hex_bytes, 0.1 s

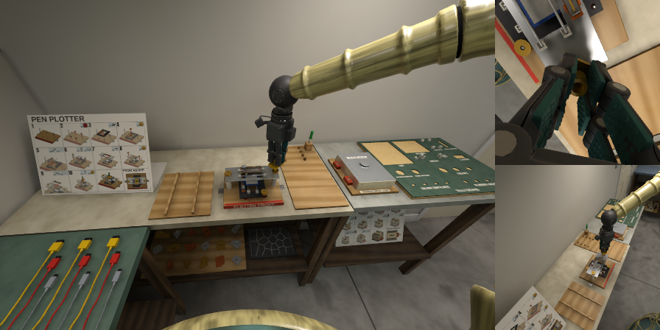R 103 404 539, 0 100 0, 64 0 77, 13. Base. Head -3 39. Camera 550, 0 63 78, 100 0 0

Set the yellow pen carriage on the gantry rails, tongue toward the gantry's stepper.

8B976F8128068095C3FEF800800800800800
